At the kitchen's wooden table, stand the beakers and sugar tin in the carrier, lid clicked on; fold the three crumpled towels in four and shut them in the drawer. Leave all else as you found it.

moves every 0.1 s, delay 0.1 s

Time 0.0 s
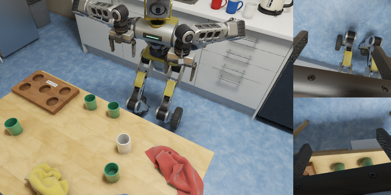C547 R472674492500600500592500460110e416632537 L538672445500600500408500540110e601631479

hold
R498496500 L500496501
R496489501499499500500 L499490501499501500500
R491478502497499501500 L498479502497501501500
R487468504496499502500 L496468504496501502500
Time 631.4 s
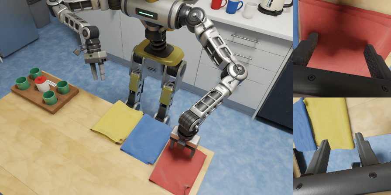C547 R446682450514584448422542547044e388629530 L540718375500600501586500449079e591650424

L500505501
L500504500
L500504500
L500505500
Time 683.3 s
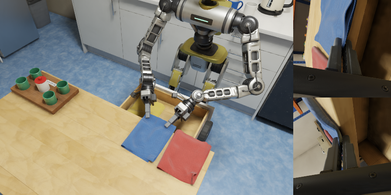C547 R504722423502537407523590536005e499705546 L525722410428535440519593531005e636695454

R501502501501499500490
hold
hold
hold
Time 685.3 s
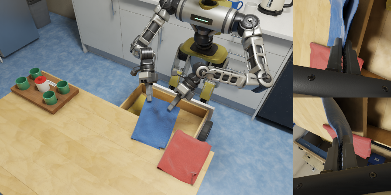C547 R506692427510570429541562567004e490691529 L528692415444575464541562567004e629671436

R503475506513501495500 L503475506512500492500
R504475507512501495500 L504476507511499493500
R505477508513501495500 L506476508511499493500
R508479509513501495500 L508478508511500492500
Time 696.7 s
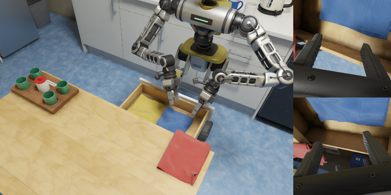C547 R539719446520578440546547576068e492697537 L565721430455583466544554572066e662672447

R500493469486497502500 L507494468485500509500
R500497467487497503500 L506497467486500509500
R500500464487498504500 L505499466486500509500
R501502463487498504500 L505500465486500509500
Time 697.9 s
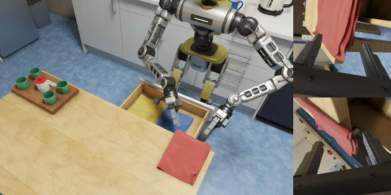C547 R539718409518546413530582549068e502696524 L570720395434540436522591535066e670676455

R500500500
hold
R500501499 L500500499
R501503496 L497502496
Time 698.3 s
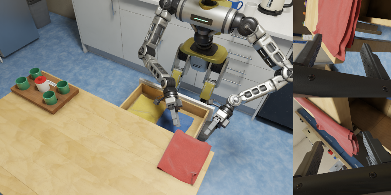C547 R539718409518546413530582549068e502696524 L570720395434540436522591534066e670677455

R502505491 L494505493
R503507486 L491507490500499501500
R504509483 L489508488
R504509482 L488508486
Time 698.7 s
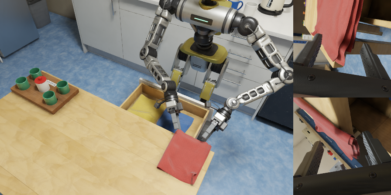C547 R540721403518546413530582549068e506695519 L566722391435539435521592535066e665680454

R504509483 L488509487
R503508485 L490507489
R503506488 L493505492
R501503494 L496503495
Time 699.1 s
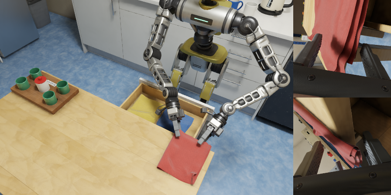C547 R541725397518546413530582549068e510692514 L562725387434539435521592534066e660682452

hold
hold
hold
R501500502500501500482e498500500 L501498501500500500484
R502498504500500500464e497501502 L502497502500500500466
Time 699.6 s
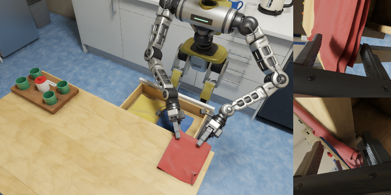C547 R541725396518546413530582549068e511691513 L561726386435539435521592534066e659683452

R503497504e498503503 L502497503
R501495503500500501480e499502502 L502497503500500500477
R502497504e499502503 L502497503
R500500502501501500492 L502499502501500500493
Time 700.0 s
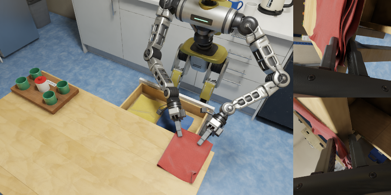C547 R543723398518545412530582548015e510693514 L562724387434539435521592534013e660682452

R502500504501500500493 L501498502500500500493
R502502504 L501501503
L501501502
hold
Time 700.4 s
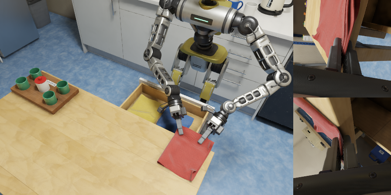C547 R544722399517545412529583548007e510693516 L562722388434539435521592534005e662681452

R500503501 L501502500501500500490
hold
hold
hold
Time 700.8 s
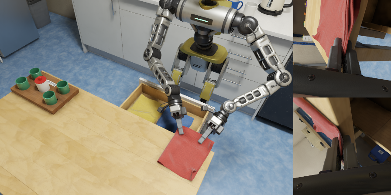C547 R544722400517545412529583548006e510693516 L562722388434539435520592534004e662681452

L500502500
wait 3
R500500501 L501499500501500499500
R501496502502500499500 L501495501503500498500
R501492502 L501491501505500497500
R500487501502500499500 L501486501506500496500
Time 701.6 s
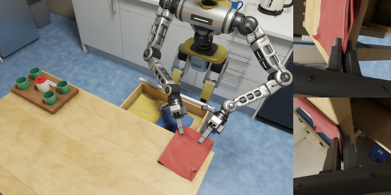C547 R544721400518546413530582549006e510693516 L563721388435541436521591536004e662679451

R501482501502500499500 L501482501508500495500
R501479502503500498500 L501479502510500494500
R501476503504501498500e491491495 L502476504511500493500
R501474503505501497500 L502474504512500492500
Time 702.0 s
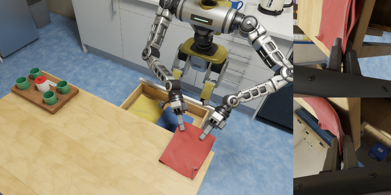C547 R544713401518549415532579553006e507690514 L563713389439554442529583548004e663665444

R501473504508500496500 L501473504513500493500
R500472505511501495500 L500473505513500493500
R500472505512501495500 L500473506512500493500
R500472506512501494500 L499472507512500493500
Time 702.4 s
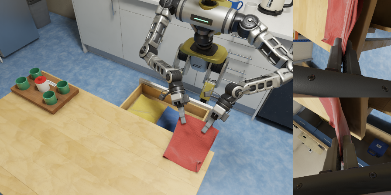C547 R545702403520557420537571560006e504686511 L564702391445568452537571560004e662658441

R499472508512501494500 L498472508512500494500
R498472509512501495500 L497472510512500494500
R496473511512501495500 L496473512511500493500
R495474513512501495500 L494474512511500493500
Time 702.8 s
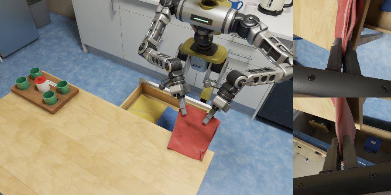C547 R544688407525570433544554572006e503676504 L563688395454582467544554572004e655651436

R493477515512501495500 L492477514511500494500e482485491
R491479516511501496500 L491479516510500494500
R487484518510501497500 L488483519509500495500
R484488520508500498500 L484488521507500496500
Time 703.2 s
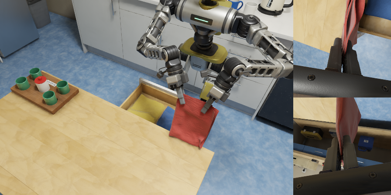C547 R541679412529577443548539578006e501670503 L560679401461590478548540578004e649646433

R482493521507500498500 L482493521506500497500
R481496521506501498500 L481497522506500497500
R482501520505501499500 L481500520504500497500
R482503517504500500500 L482503517503500498500
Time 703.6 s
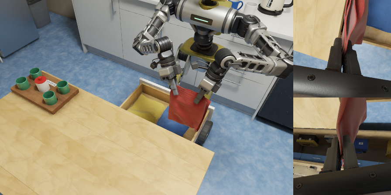C547 R534676422531582452550529582006e495669505 L553676410466593487550529582004e640644431

R484504514503500500500 L485504514
R487505511502500500500 L487505511502500499500
R491504508 L490504508
R493503506501500500500 L493502505
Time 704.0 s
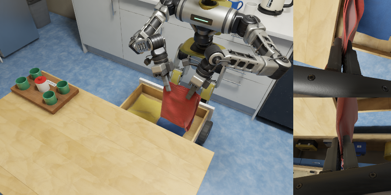C547 R527678429531584455550526583006e490672511 L545677417469594490551525582004e632645430

R497501503 L497501503
hold
hold
hold
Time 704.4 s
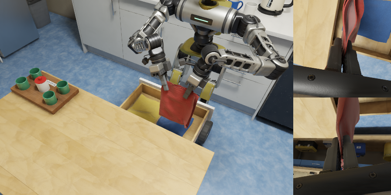C547 R525678430531584456550525583006e489672511 L544678418468594490551525582004e631645430

R500500500 L500500500
hold
hold
hold
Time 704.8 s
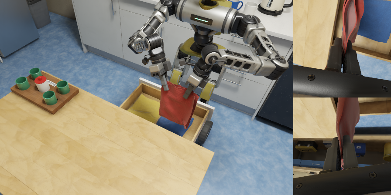C547 R525678430531584456550525583006e489672511 L544678418468594490551525582004e631645430

hold
hold
hold
hold
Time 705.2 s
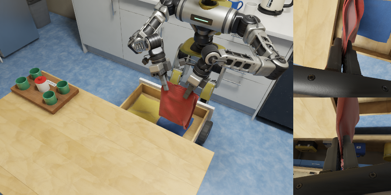C547 R525678430531584456550525583006e489672511 L544678418468594490551525582004e631645430

hold
hold
hold
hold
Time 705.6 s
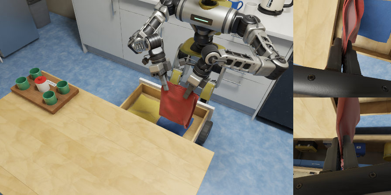C547 R525678430531584456550525583006e489672511 L544678418468594490551525582004e631645430

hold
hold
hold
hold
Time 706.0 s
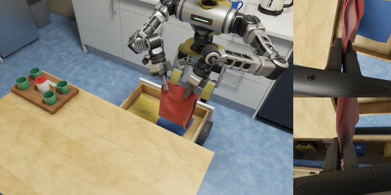C547 R525678430531584456550525583006e489672511 L544678418468594490551525582004e631645430

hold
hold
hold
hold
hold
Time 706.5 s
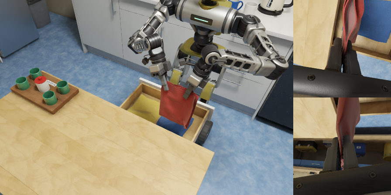C547 R525678430531584456550525583006e489672511 L544678418468594490551525582004e631645430

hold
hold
R499503500 L499503500
R498506500 L498506500
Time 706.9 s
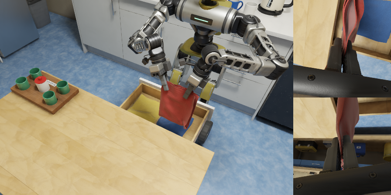C547 R525678430531584456550525583006e489672511 L544678418468594490551525582004e631645430

R497511500 L497510500
R497514499499500500500 L497514500500500501500
R496517498 L496518499
R495520497498500501500 L495521497499499501500
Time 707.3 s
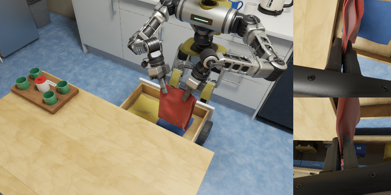C547 R524683430531584455550526582006e489674513 L543683418468594490550526582004e631647430

R494524495497500502500 L493523495498499502500
R493525494497500502500 L493525494497500502500e500508501
R494526493496500502500 L495526493496501502500
R496526493496500502500 L496526494496500503500
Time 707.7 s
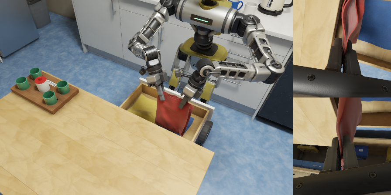C547 R521693427529582451549530581006e489679517 L540694416465593487549530582004e630651430

R498527497 L498526497
R501527502499500501500 L501526502499500501500
R504526507 L504526507
R506524510500500500500 L506525511500500499500
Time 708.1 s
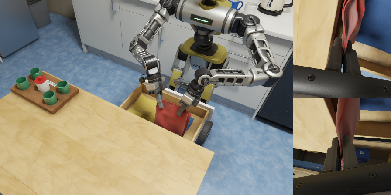C547 R521707427527581449549534580006e490686522 L540707416463591484549534581004e632658432

R507524513501500499500 L508523513501500499500
R508523515501500499500 L509523515
R509523516501500499500 L509523516502500499500
R510523517502500499500 L509523516
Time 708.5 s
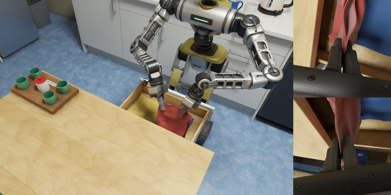C547 R525716433528582450549533581006e490690526 L543716422464592485549533581004e635661433

R510523517 L510523516501500499500
R510522516502500499500 L510523516502500499500
R509523516502500499500 L509522517502500499500
R509523516502500499500 L509523516502500499500
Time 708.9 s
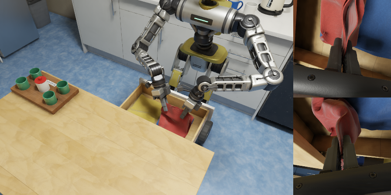C547 R529726440529583452549530582006e492695533 L548726428465593487549530582004e638666435

R510523516503500499500 L510523516503500499500
R509522516 L510522516503500498500
R508520515502500500500 L508520515e503505503
R507518513503500499500 L507518514502500499500
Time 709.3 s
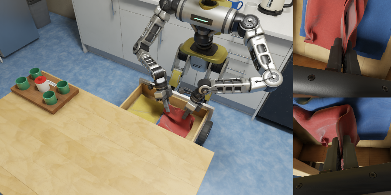C547 R533736447530584454550527582006e494699539 L552736435467594490550526583004e641670437

R506515511 L507515511
R505513509 L505513509502500499500
R504509506501500500500 L503509506
R503506504 L503506504
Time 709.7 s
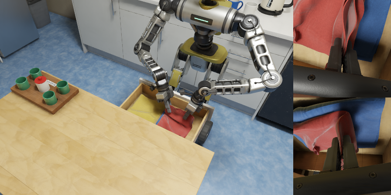C547 R536742451531585456550525583006e495701543 L554742440468594492550524583004e642672438

R502503503 L502503503
hold
hold
hold
R500500501501501499500 L501500502501500499500
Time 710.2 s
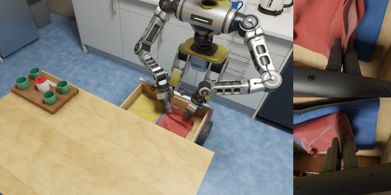C547 R536743452531585457550524583006e496702544 L555743441468594492550524583004e642673439

R501500503502501499500 L503499504502500499500
R502500505502500499500 L505499506503500498500
R502500505502500499500 L505500507503500498500
R501500505502500499500 L504500507503500498500
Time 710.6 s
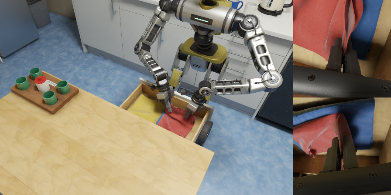C547 R537743454532585459551521583006e496702544 L557743443470595495551520584004e643673439

R501500504502500499500 L504500505503500498500
R501500502 L503499502
L501500501
hold
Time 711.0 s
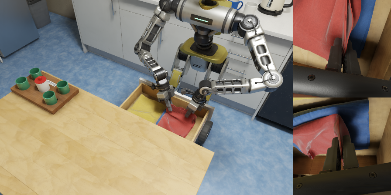C547 R537743455532586460551519584006e495702544 L558743445472596497551517584004e643672439

hold
R500499501500500500527 L501499501500500500529
R501497503 L502498502
R503496506 L503496505
R505494508 L505493508
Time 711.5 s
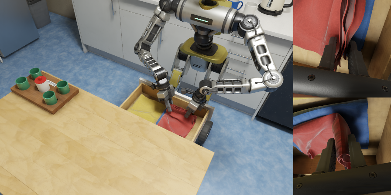C547 R538742455532586460551519584033e495702545 L558742445472596497551517584033e643672439

R506491511 L506490511
R507488512e495499505 L506488512
R507485511 L506485511
R506482510 L506482510
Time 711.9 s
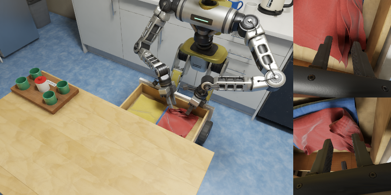C547 R540739460532586460551519584033e494702547 L561738449472596497551517584033e646671439

R504478507 L504479508
R502476504 L502477504
R501476501 L501476502
R501479500 L501478501
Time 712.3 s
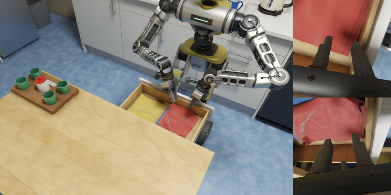C547 R542728463532586460551520584033e492701546 L563728453472596497551518584033e648667438

R501487500 L500487500
hold
hold
hold
